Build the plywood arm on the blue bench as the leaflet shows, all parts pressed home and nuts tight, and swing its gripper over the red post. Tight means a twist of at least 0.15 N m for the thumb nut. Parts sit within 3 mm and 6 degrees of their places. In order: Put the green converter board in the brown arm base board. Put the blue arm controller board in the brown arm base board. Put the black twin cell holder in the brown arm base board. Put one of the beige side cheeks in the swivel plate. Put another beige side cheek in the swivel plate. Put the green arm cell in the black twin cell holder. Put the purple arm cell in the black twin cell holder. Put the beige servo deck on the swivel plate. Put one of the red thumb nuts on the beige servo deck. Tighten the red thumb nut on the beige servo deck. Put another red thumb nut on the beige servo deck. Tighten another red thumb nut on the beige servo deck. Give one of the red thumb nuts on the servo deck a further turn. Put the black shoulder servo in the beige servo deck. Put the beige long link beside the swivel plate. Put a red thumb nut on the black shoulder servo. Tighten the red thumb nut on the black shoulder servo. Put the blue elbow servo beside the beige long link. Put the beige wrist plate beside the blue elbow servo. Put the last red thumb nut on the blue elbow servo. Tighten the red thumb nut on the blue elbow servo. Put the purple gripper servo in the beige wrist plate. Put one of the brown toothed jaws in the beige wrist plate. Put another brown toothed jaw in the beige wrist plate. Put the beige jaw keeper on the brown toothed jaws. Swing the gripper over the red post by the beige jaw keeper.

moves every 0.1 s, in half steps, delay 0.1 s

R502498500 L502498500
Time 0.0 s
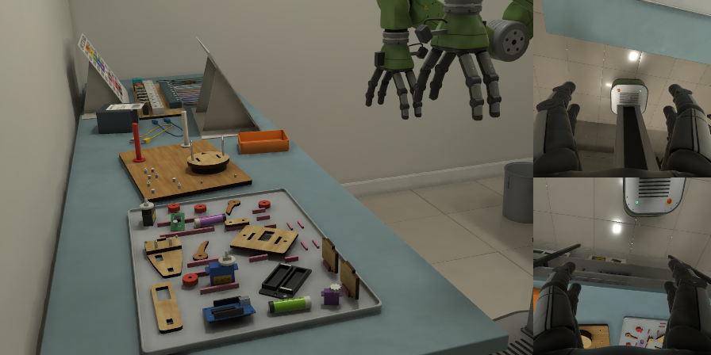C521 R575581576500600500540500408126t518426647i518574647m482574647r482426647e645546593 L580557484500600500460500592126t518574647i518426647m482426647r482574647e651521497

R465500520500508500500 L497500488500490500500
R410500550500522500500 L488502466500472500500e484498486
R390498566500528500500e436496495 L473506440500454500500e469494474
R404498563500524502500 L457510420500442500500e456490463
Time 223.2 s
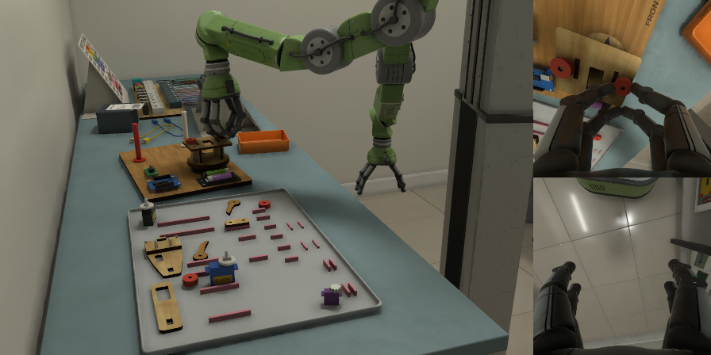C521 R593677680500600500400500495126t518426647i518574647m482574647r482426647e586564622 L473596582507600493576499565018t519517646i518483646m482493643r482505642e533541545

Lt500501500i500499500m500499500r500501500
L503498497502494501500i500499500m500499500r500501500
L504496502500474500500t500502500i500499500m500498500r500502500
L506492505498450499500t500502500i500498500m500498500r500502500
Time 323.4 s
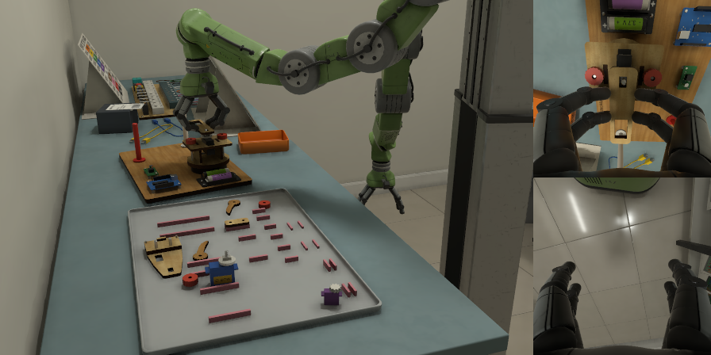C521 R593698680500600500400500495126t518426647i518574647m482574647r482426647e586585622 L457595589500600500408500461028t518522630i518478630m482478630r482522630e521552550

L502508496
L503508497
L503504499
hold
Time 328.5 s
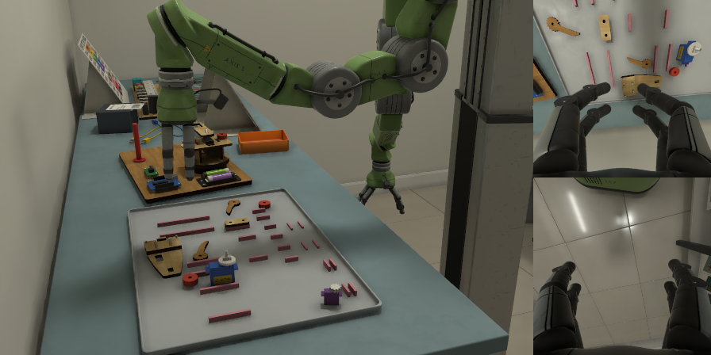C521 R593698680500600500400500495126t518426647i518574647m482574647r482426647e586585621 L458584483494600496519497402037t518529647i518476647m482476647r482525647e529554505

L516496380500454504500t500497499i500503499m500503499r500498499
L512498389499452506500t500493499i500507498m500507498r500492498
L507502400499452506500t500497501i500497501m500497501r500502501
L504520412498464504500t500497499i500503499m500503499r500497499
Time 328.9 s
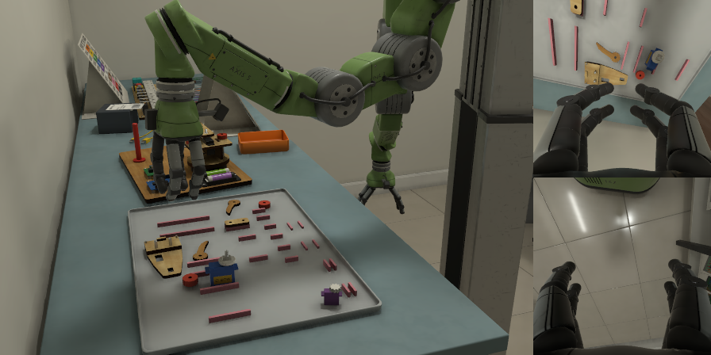C521 R593698680500600500400500495126t518426647i518574647m482574647r482426647e586585621 L460584458493600495551499414026t518524646i518482645m482482645r482518645e528554493

L504544423499478502500t500501501i500494502m500494502r500506502
L504578451499490502500i500496501m500496501r500504501
L503600479t500501501
L502590496m500498500
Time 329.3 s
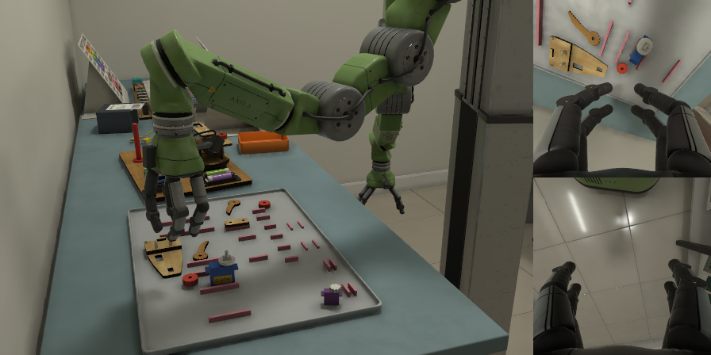C521 R593698680500600500400500495126t518426647i518574647m482574647r482426647e586585621 L461596444493600494564500423030t518524647i518478647m482478647r482523647e527559486

L501564503i500499500
L502532505
hold
L501500503499500502500
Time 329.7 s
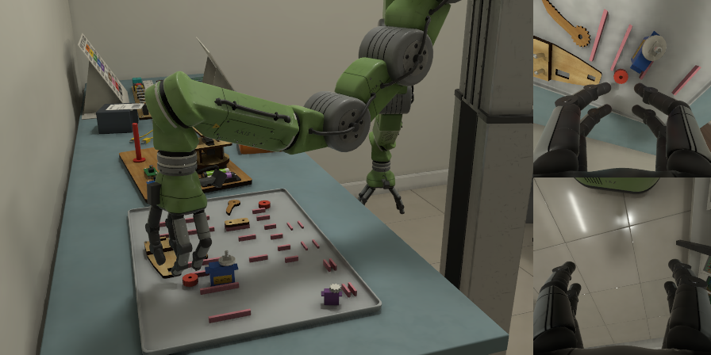C521 R593698680500600500400500495126t518426647i518574647m482574647r482426647e586585621 L461607444493600493563500423032t518524647i518476647m482476647r482523647e529564487

hold
hold
L502498501
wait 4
L503498503
hold
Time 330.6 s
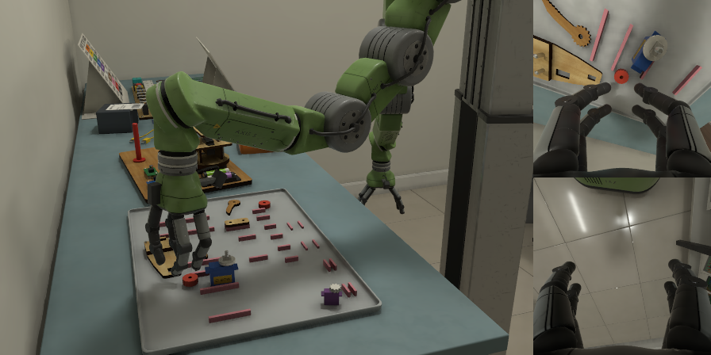C521 R593698680500600500400500495126t518426647i518574647m482574647r482426647e586585621 L461608444492599493564500423032t518524647i518476647m482476647r482523647e529565487

hold
hold
Re499514488 L503510503e499514502
L503522503
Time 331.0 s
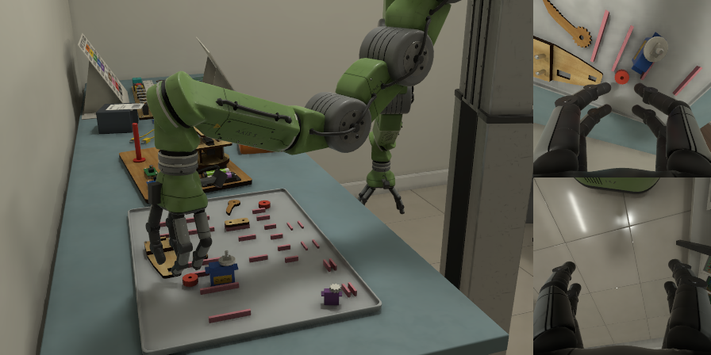C521 R593698680500600500400500495126t518426647i518574647m482574647r482426647e586585621 L461608445492599493564500423032t518524647i518476647m482476647r482523647e530565487

L501530503
L499528502
L503528503
L504520502
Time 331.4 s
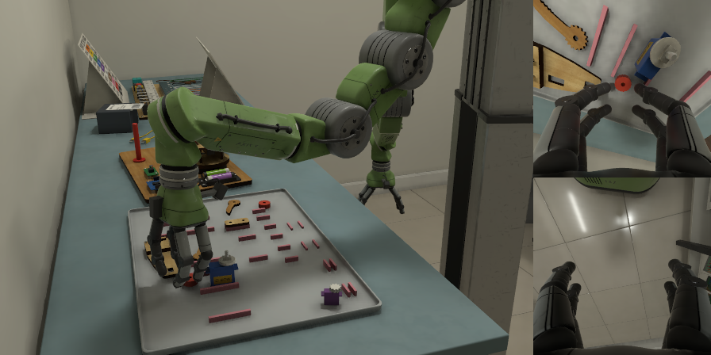C521 R593698680500600500400500495126t518426647i518574647m482574647r482426647e586587620 L461614445492599493564500423032t518524647i518476647m482476647r482523647e530567488

L503516499
L502512501
L502506501
hold
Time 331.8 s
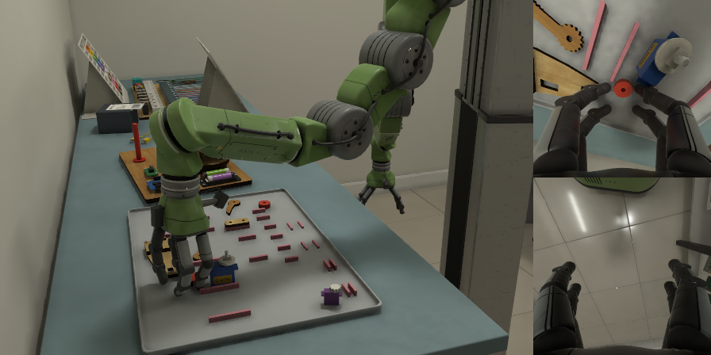C521 R593698680500600500400500495126t518426647i518574647m482574647r482426647e586587620 L461617445492599493563500423031t518524647i518477647m482476647r482523647e531568488

hold
Lt500495500i500505500m500505500r500495500
hold
Lt500494500r500495500
Lt500494500i500506500m500505500r500495500
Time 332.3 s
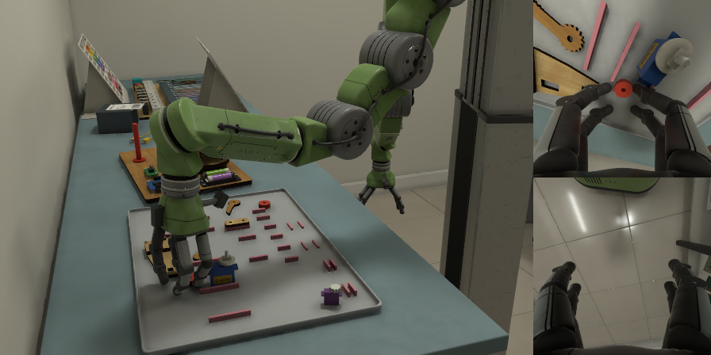C521 R593698680500600500400500495126t518426647i518574647m482574647r482426647e586587620 L461617445492599493563500423026t518520647i518478647m482480647r482520647e531568488

Lm500504500r500496500
Li500506500
Li500503499
Lt500494497i500511496m500507497r500492497
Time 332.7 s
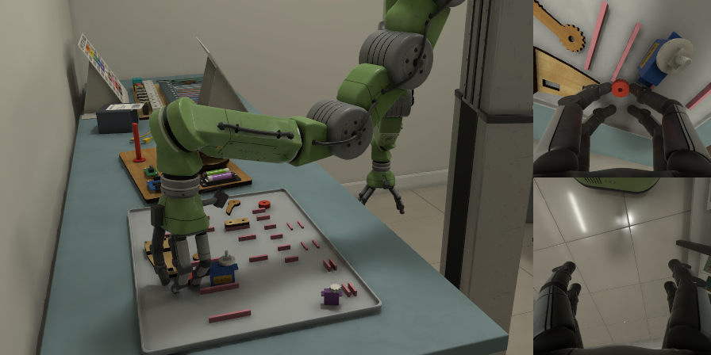C521 R593698680500600500400500495126t518426647i518574647m482574647r482426647e586587620 L461617445492599494564500423021t518516647i518478648m482484647r482516647e531568488

Lt500490496i500517494m500513495r500487495
Li500515494m500511495
L503502499i500515495m500507497r500493497
Lt500492497i500513496m500502499r500498499
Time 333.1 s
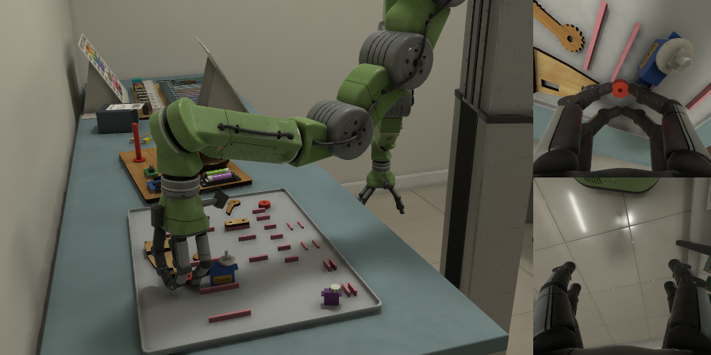C521 R593698680500600500400500495126t518426647i518574647m482574647r482426647e586587620 L461617445492599493564500423018t518514646i518480646m482493643r482506643e531568488

Lt500495498i500509498m500498501r500502501
L503500499
L503496499
L503490499t500494498i500510497r500499500
L502482501r500499500
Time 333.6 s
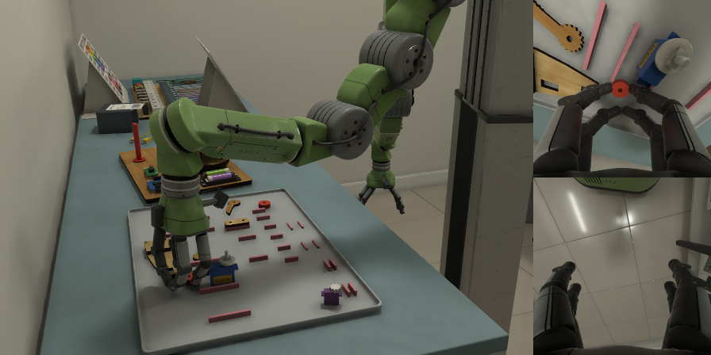C521 R593698680500600500400500495126t518426647i518574647m482574647r482426647e586587620 L461617445492599493564500423019t518515646i518480647m482492644r482508644e531568488

L502470501
L501456503r500501500
L502448501t500495498i500509497
L502444501i500508498m500499501
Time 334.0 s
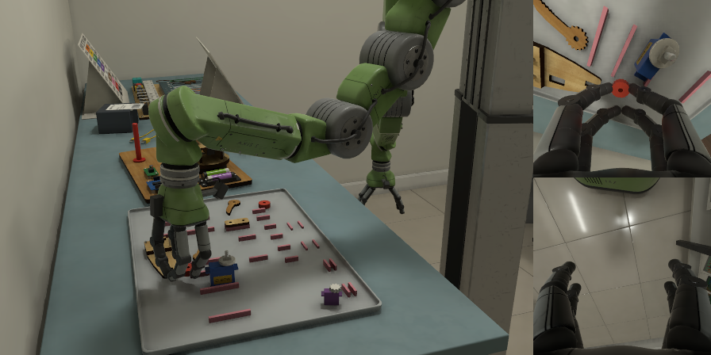C521 R593698680500600500400500495126t518426647i518574647m482574647r482426647e586587620 L461612445492599493563500423019t518515646i518480647m482492644r482507644e530567488

L502456501
L500476500t500494498i500509498
Lm500501499
L502498501
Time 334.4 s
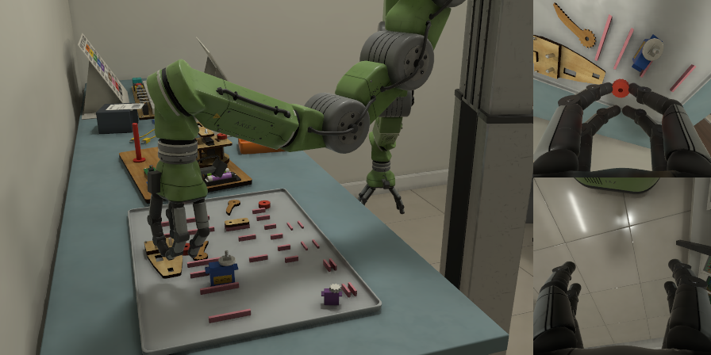C521 R593698680500600500400500495126t518426647i518574647m482574647r482426647e586587620 L461603445492599493564500423019t518515646i518480647m482490645r482508644e529565487

Lt500495498i500508497
Lm500499500r500501500
hold
Lt500494498m500499501
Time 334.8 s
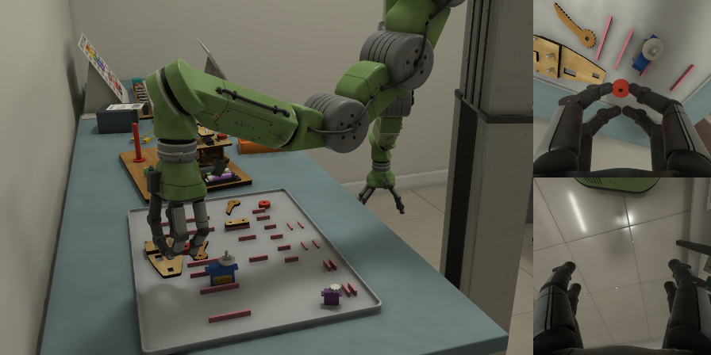C521 R593698680500600500400500495126t518426647i518574647m482574647r482426647e586587620 L461603445492599493564500423019t518515646i518480647m482492644r482508644e529565487

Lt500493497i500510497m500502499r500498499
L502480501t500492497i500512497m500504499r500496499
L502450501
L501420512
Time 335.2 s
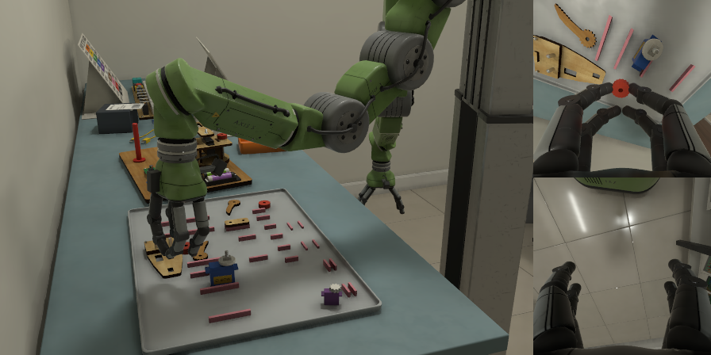C521 R593698680500600500400500495126t518426647i518574647m482574647r482426647e586587620 L461602445492599493563500423018t518515646i518480647m482492643r482508643e528564487

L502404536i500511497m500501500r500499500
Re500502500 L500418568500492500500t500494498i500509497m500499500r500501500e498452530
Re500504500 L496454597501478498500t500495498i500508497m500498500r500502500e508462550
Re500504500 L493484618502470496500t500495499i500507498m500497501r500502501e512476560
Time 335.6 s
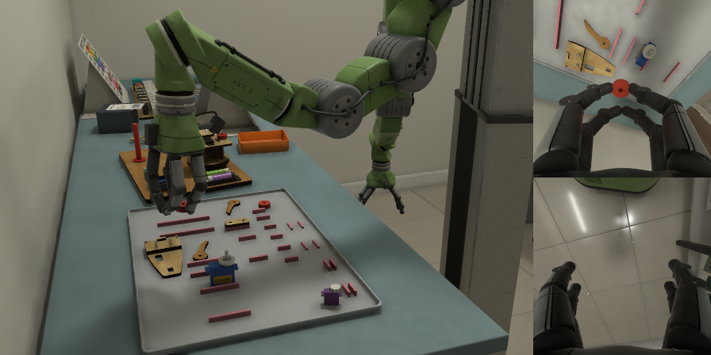C521 R593698679500600500400500495126t518426647i518574647m482574647r482426647e586587620 L461585452491599493565500424018t518515646i518480647m482493644r482507644e527557489

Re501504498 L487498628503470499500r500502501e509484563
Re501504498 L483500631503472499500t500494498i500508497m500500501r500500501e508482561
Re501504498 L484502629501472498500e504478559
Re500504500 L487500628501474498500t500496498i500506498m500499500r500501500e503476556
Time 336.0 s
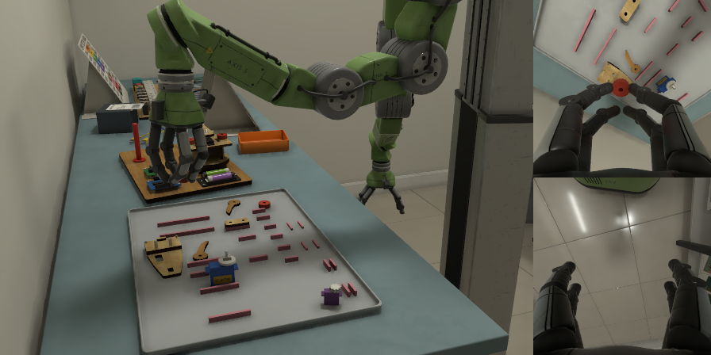C521 R593698680500600500400500495126t518426647i518574647m482574647r482426647e586588619 L458583478494599492580500440019t518515647i518480647m482490644r482509645e529553502

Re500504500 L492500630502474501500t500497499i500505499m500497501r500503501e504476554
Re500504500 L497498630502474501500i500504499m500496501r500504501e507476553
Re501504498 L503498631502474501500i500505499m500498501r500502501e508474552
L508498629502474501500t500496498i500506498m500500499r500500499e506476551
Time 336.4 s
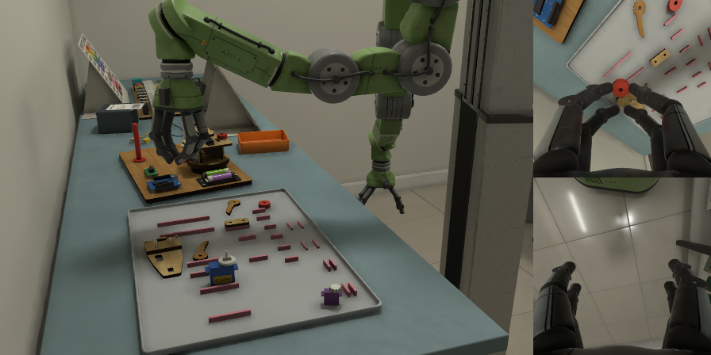C521 R593698680500600500400500495126t518426647i518574647m482574647r482426647e586589619 L455583506496599490590500456020t518515647i518480647m482488645r482511645e530548515

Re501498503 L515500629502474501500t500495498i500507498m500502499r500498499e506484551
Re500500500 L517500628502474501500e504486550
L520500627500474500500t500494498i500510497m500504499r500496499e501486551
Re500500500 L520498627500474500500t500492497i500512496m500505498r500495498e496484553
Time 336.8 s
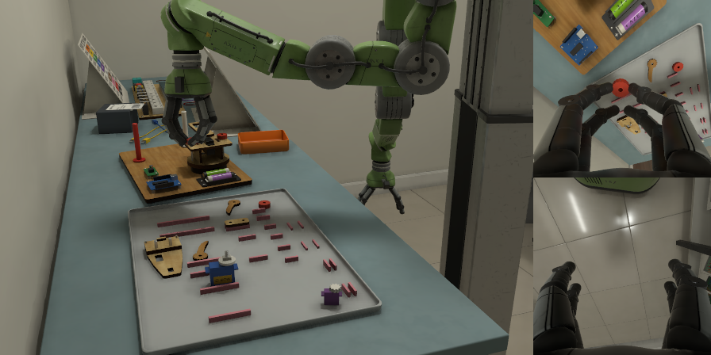C521 R593698680500600500400500495126t518426647i518574647m482574647r482426647e586588619 L458583533497599490597500474019t518515646i518480647m482489645r482510645e532544525

L518498626502472501500e488488556
L512500619502470501500m500502499r500498499
L506500608502468501500t500494498i500510497m500500501r500500501
L502500589502474501500i500509497r500501500
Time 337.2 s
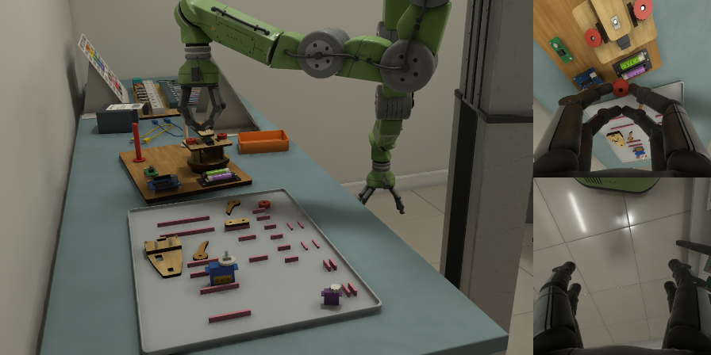C521 R593698680500600500400500495126t518426647i518574647m482574647r482426647e586589619 L461583560500599489600500495018t518515646i518480647m482493643r482507643e529541538

L501502571m500499500r500501500
L501504547t500495498i500508498m500498500r500502500
L502510525502500501500t500495499i500507498r500502501
L503510508m500498501
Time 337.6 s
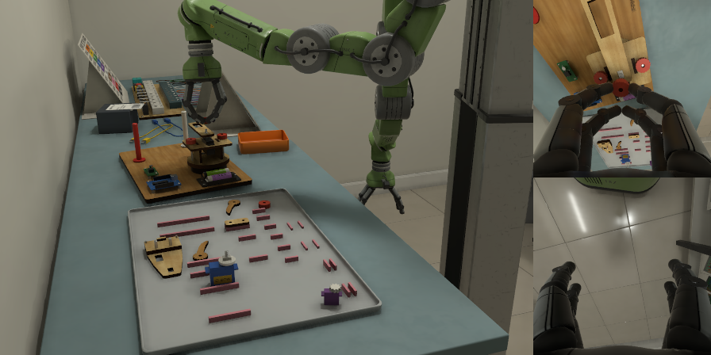C521 R593698680500600500400500495126t518426647i518574647m482574647r482426647e586589619 L461584577501599488600500506019t518515646i518480647m482492644r482508644e526540546

Lt500494498i500508497m500500501r500500501
L501500498i500508498
Lt500496498i500506498m500499500r500501500
L501498498t500497499i500505499m500498501r500502501
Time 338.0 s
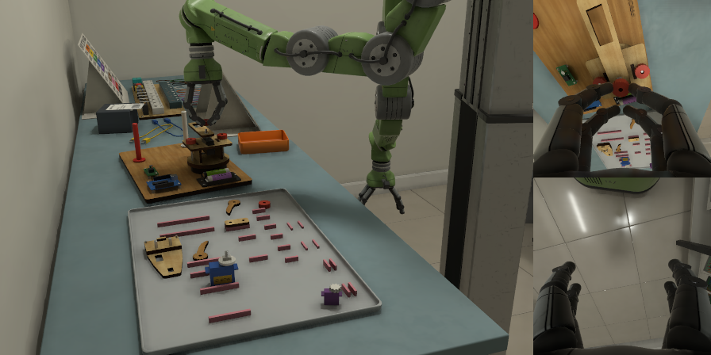C521 R593698680500600500400500495126t518426647i518574647m482574647r482426647e586589619 L461586578501599489600500506019t518515647i518480647m482490645r482509645e525542547

Li500504499m500497501r500503501
Lm500497501
Lt500497499r500502500
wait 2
Lt500496499i500505499m500501500
L502498496t500495498i500506498m500502499r500498499
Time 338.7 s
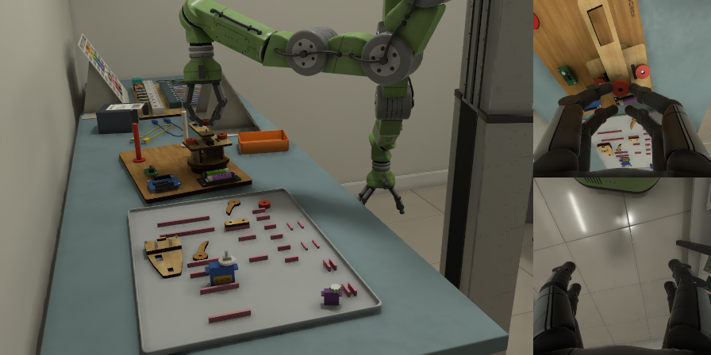C521 R593698680500600500400500495126t518426647i518574647m482574647r482426647e586589619 L461586578501599489600500506020t518515647i518480647m482487646r482512646e525542547

L502498495i500507498
hold
hold
L501500498t500495498i500508497m500502499r500498499
Li500509497
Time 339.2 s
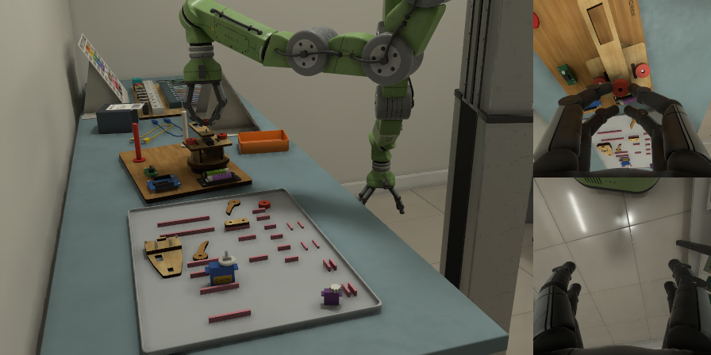C521 R593698680500600500400500495126t518426647i518574647m482574647r482426647e586589619 L461586578501599489600500506019t518515647i518480647m482489645r482511645e526542547

L502504496t500494498m500502499
L502510495m500502500r500498500
L502510495t500493497i500510497m500503499r500497499
L502506496
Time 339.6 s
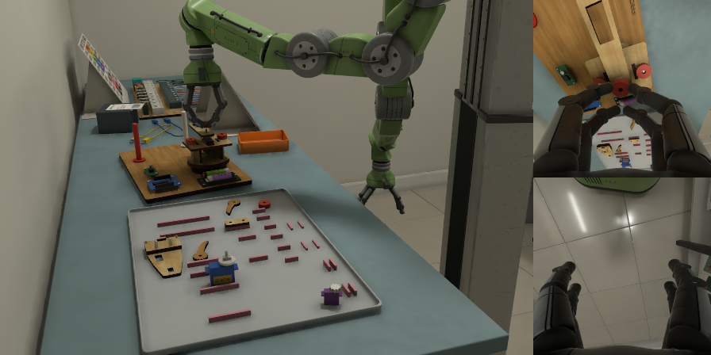C521 R593698680500600500400500495126t518426647i518574647m482574647r482426647e586589619 L461587577501599489600500506019t518515647i518480647m482491644r482509644e526543547

L501506498t500494498i500509498m500501500r500499500
L501506498i500508498m500499501r500501501
L501504498
Lt500495499m500498501r500502501
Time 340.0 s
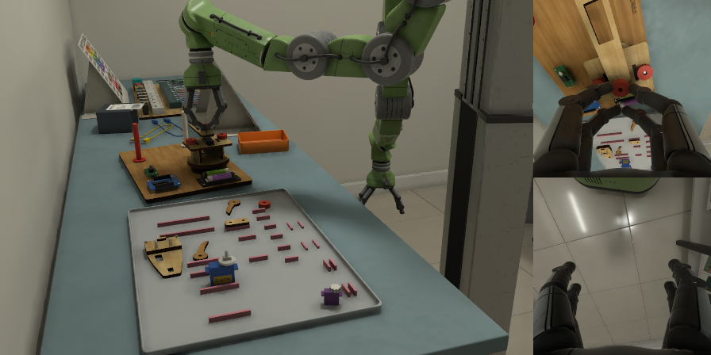C521 R593698680500600500400500495126t518426647i518574647m482574647r482426647e586589619 L461589577501599489600500506019t518515647i518480647m482492644r482508644e526544547

Lt500496499i500506498m500498501r500503501
Lt500497499i500505499m500497501r500503501
Li500504499m500496501r500503501
Lt500497499r500503501
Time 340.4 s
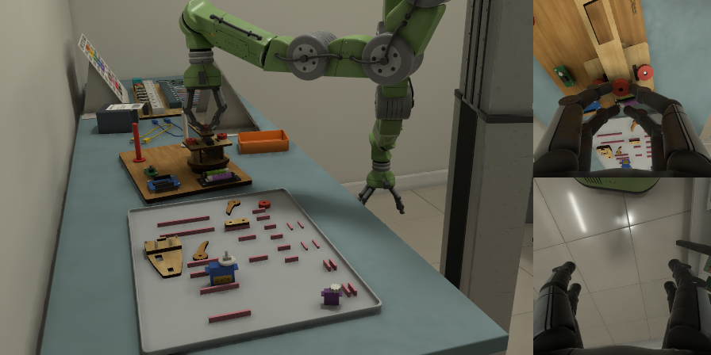C521 R593698680500600500400500495126t518426647i518574647m482574647r482426647e586589619 L461589577501599489600500506019t519515647i518480647m482489645r482510645e526544546

Li500503499
Lt500498499m500498500
Lt500497499
L503502497i500504499m500500499
L503506497t500495498i500506498m500503499r500498499
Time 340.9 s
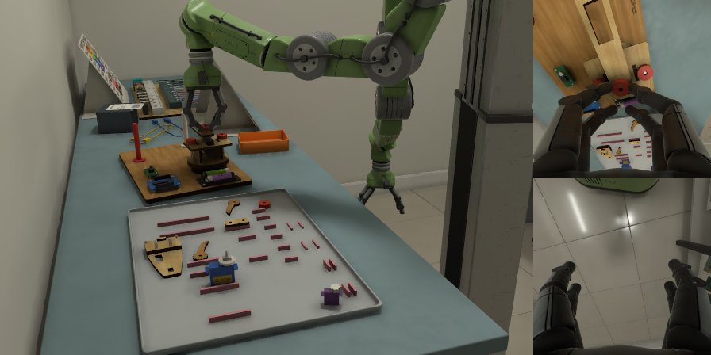C521 R593698680500600500400500495126t518426647i518574647m482574647r482426647e586589619 L461589577501599489600500506020t519516647i518480647m482486646r482513646e526544546

Lt500494498i500508498m500504499r500496499
Lm500504499
Lt500494498i500509497m500504499r500496499
Lm500502499r500498499
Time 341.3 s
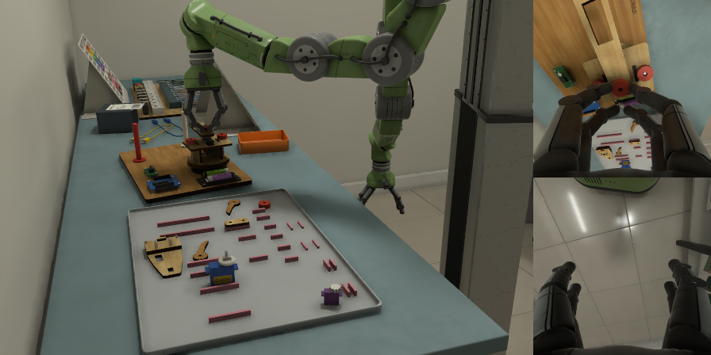C521 R593698680500600500400500495126t518426647i518574647m482574647r482426647e586589619 L461590577501599489600500506019t519515647i518480647m482490644r482509645e526545546

Lt500495498i500507498m500499500r500501500
Lt500496499i500506499m500497501r500503501
Lt500497499i500505499
hold
L502500496500504500500
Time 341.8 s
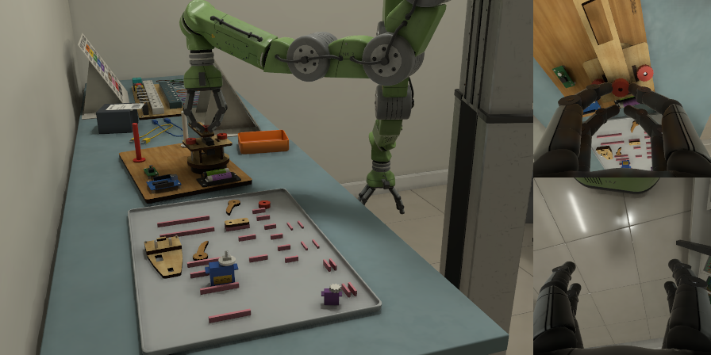C521 R593698680500600500400500495126t518426647i518574647m482574647r482426647e586589619 L461590577501599489600500506019t519515647i518480647m482489645r482511645e526545546

L497500497500522500500
L495500496500548500500
L493500497500578500500t500496499
L489500500500600500500i500506498
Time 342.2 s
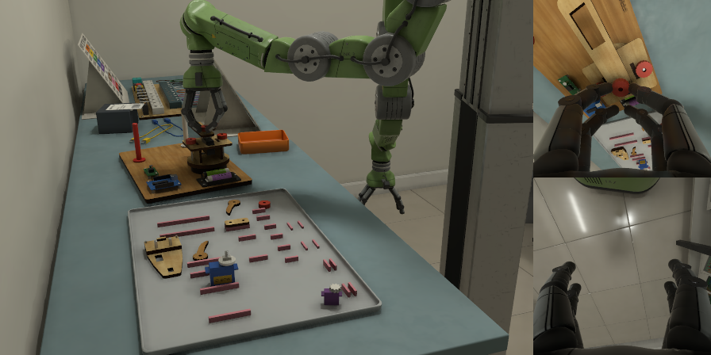C521 R593698680500600500400500495126t518426647i518574647m482574647r482426647e586589619 L460590577498599489598500482019t519515647i518480647m482488645r482511645e526544546

L488500501500610500500m500501500r500499499
L489500504500612500500e508494493
Re500496504 L492500507500612500500m500499500r500501500e508488493
L493502510500612500500t499498499i501506499
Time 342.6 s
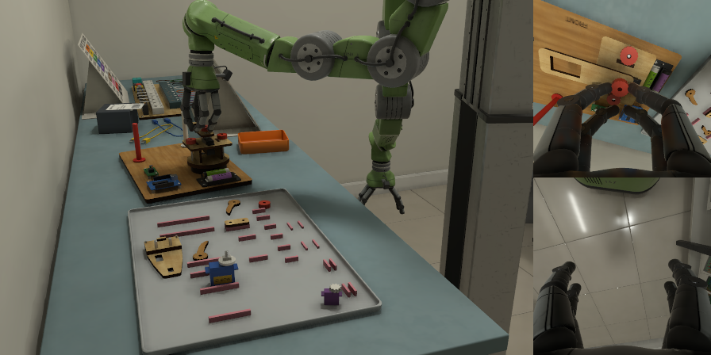C521 R593698680500600500400500495126t518426647i518574647m482574647r482426647e586588619 L457590578491599494555500417019t519514647i518479647m482489645r482510645e528544545

L495502511501612498500i501506499
L500500511501612498500i501506499
L504500511502612501500t500496499i501508498m500502500r500498500
L506500511502612501500t500495498i501511497m500504499r500496499
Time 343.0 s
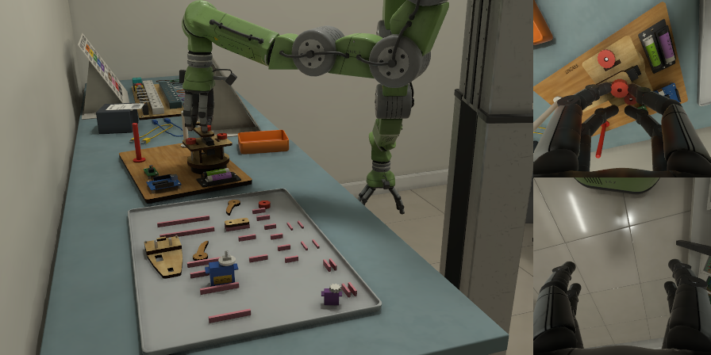C521 R593698680500600500400500495126t518426647i518574647m482574647r482426647e586588619 L456590582491600502477500403020t518514646i518478647m482488645r482512645e528541544

Re500502500 L509500510500612500500e497476497
L509500509500612500500i500510497m500502499r500498499e495478498
L513500506500612500500t500497499i500508498m500499500r500501500e494492499
L514500504500612500500i500506498m500497501r500503501e490500502
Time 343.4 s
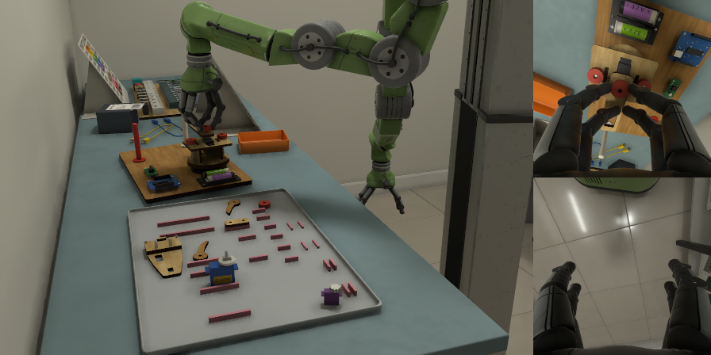C521 R593698680500600500400500495126t518426647i518574647m482574647r482426647e586588619 L457590585495600509413500451019t518514646i518479647m482491644r482508644e528538543

L515500500501612498500t501498499i500506499e490498502
L517498497501612498500t501497499e490494502
L516498494500612500500t500496499i500508498m500501500r500499500e491494505
L516500494500612500500t500494498i500509497m500503499r500498499e493496506
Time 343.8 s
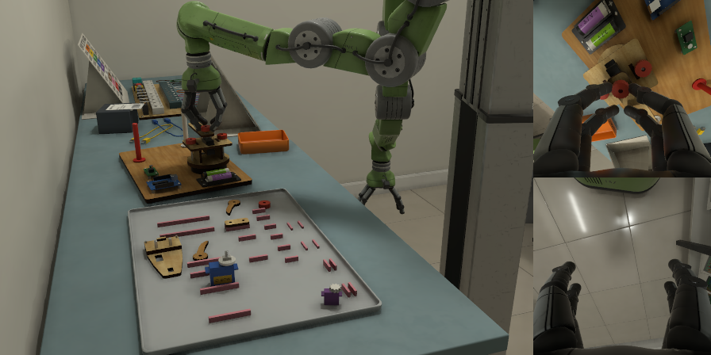C521 R593698680500600500400500495126t518426647i518574647m482574647r482426647e586589619 L460590585503600509405501530020t519515646i518479647m482488645r482511645e526537544

L516500494501612498500e493494506
L515498491501612498500t500495498i500506498m500501499e493494506
L514498489501612498500t500496499i500505499m500499501r500501501e496496505
L511498485501612498500i500504499m500498501r500502501e498498505
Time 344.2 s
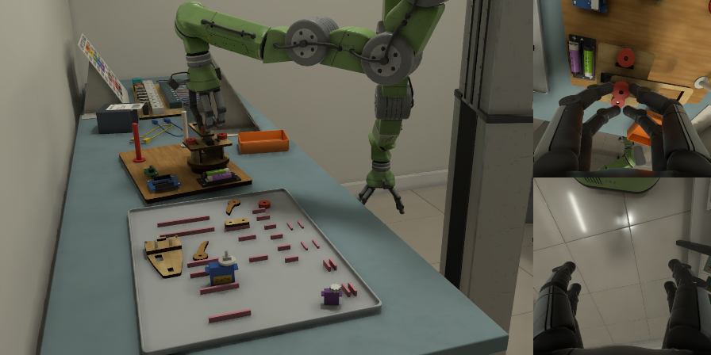C521 R593698680500600500400500495126t518426647i518574647m482574647r482426647e586589619 L463590583509600504457501590018t519515647i518481647m482491644r482509644e525536545

L509500484500612500500i500505499e499500506
L506500483500612500500i500504499e502500505
L504500482501612498500t499496499i500503499m500498500r500502500e503494503
Re500498504 L501500483499604497500t499497499e504490502
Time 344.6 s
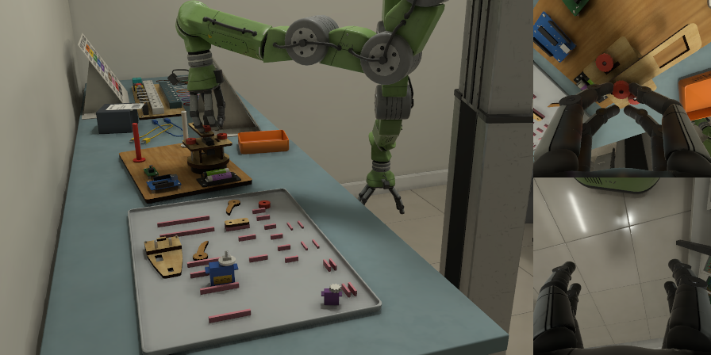C521 R593698680500600500400500495126t518426647i518574647m482574647r482426647e586589619 L463590581509600496537501593019t519515647i518481647m482489645r482511645e525536546

L501500487498566499500i501502499m500497501r500502501e504496502
Li501503499m500499501e502502501
L503500493500504500500t499495498i501506498m500502499r500498499
Li501507498m500503499r500496499
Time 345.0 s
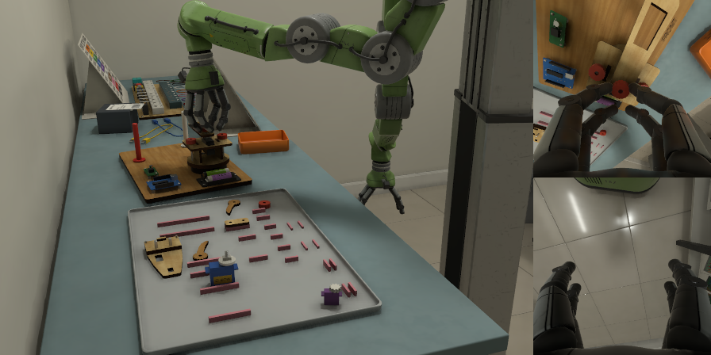C521 R593698680500600500400500495126t518426647i518574647m482574647r482426647e586588619 L463590579507599492571501571019t519515647i518480647m482487646r482513646e526535546

Li501507498r500497499
Lt500496499i501505499
L503500497t500499499i500502499m500499500r500501500
L501500498500500500500t500501500i500499500m500498500r500502500
Li500498500m500497500r500504500
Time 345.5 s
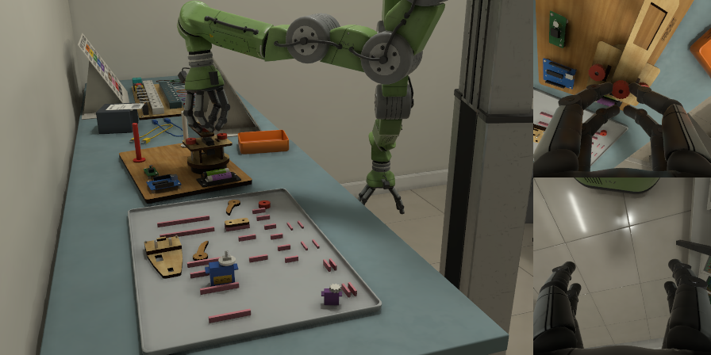C521 R593698680500600500400500495126t518426647i518574647m482574647r482426647e586588619 L463590579507599492571500570019t519515647i518480647m482489645r482510645e526535546

L502498496499496502500t500502500i500498500m500496500r500504500
L503494497499476502500t500503500i500497500m500496501r500504501
L504490500500450500500t500506500i500494500m500493501r500508501
L505492504502420501500t499509500i500494500m500491501r500510501
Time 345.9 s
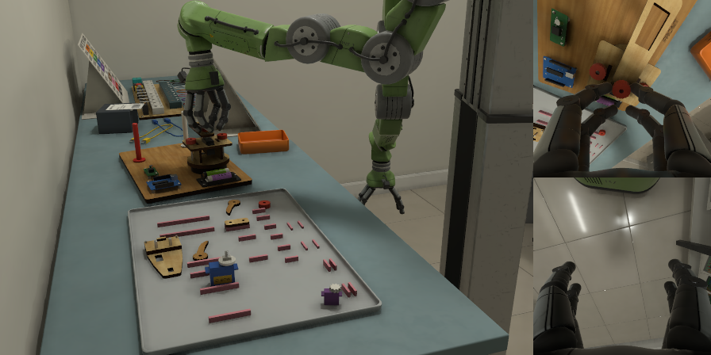C521 R593698680500600500400500495126t518426647i518574647m482574647r482426647e586588619 L463590579507599492567501575024t519518647i518478647m482486645r482514645e526535546

L507496510502398501500t499506500i500497500m500492501r500509501
L506498511500388500500i500501500m500494501
L502498514500386500500
L498498514500384500500t500499500
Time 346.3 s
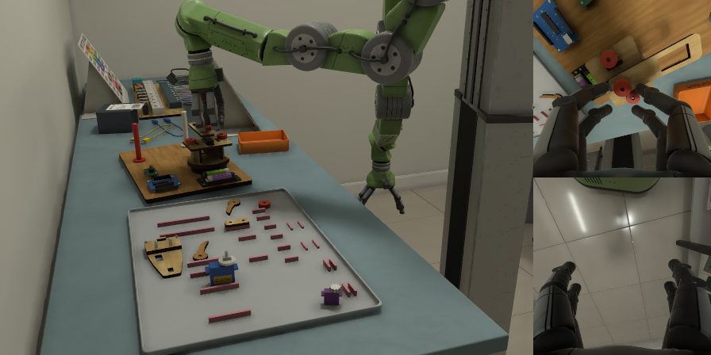C521 R593698680500600500400500495126t518426647i518574647m482574647r482426647e586588619 L464589581510600499504501600036t518526647i518473647m482477646r482523646e525539545

L494500513500384500500m500499500r500501500
L491498509500386500500
L492498507500386500500
L489498506499386502500
